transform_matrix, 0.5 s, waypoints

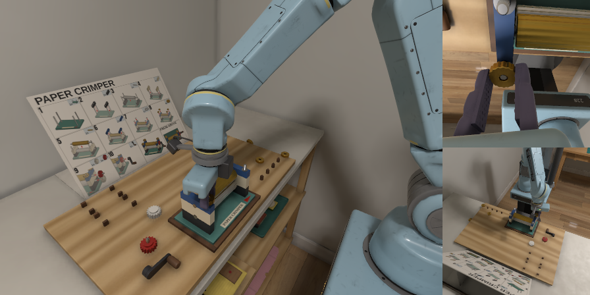R 442 186 935, 0 0 -100, 29 -96 0, 25. Camera 207 479 1277, 50 -69 -52, -81 -59 2
matrix: 0.958 0.286 0.000 0.442 0.286 -0.958 0.000 0.186 0.000 0.000 -1.000 0.935; gripper: 0.025

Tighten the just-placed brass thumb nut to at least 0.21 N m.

matrix: 0.938 -0.348 0.000 0.434 -0.348 -0.938 0.001 0.186 0.000 -0.001 -1.000 0.935; gripper: 0.000
